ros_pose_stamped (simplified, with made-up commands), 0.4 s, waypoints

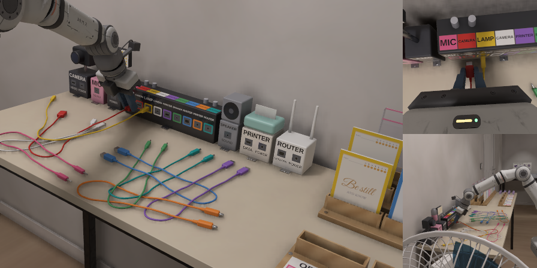R 721 -79 51, 44 -15 -88, -31 -95 0, 19. Camera -368 -555 508, 89 21 -41, 27 -96 8
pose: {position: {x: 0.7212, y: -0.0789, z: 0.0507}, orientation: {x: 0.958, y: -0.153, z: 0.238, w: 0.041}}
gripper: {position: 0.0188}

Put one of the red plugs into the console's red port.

pose: {position: {x: 0.7322, y: -0.0819, z: 0.0511}, orientation: {x: 0.958, y: -0.153, z: 0.238, w: 0.041}}
gripper: {position: 0.0000}
